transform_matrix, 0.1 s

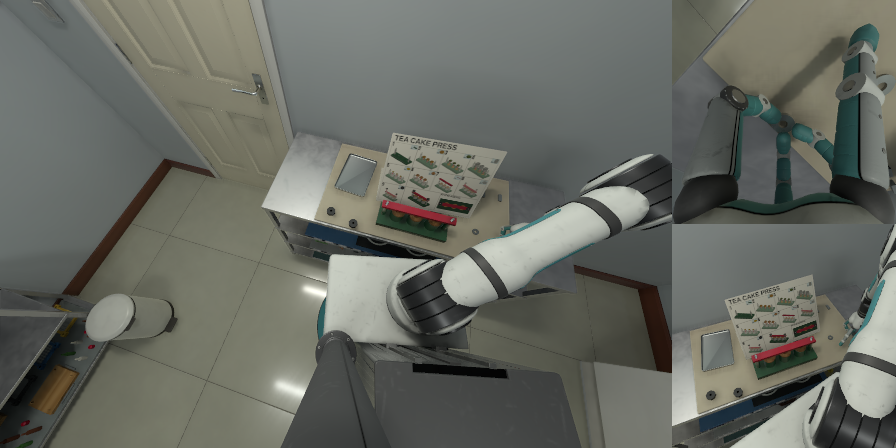R 340 -499 34, 0 0 -100, 98 -22 0, 21, tips 0 -19 132, 100 -32 140, 10 15 132, -11 15 132, -104 -34 137. Base. Camera 1 187 920, 40 3 -91, 6 -100 0
matrix: 0.219 0.976 0.001 0.340 0.976 -0.219 0.001 -0.499 0.001 0.000 -1.000 0.034; gripper: 0.021; thumb: 0.000 -0.019 0.132; index: 0.100 -0.032 0.140; middle: 0.010 0.015 0.132; ring: -0.011 0.015 0.132; little: -0.104 -0.034 0.137
base: 0.000 0.000 0.000

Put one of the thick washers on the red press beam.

matrix: 0.211 0.977 -0.001 0.341 0.977 -0.211 0.004 -0.491 0.004 -0.002 -1.000 0.061; gripper: 0.006; thumb: 0.000 -0.016 0.131; index: 0.104 -0.033 0.137; middle: 0.009 0.013 0.131; ring: -0.010 0.013 0.131; little: -0.100 -0.033 0.139
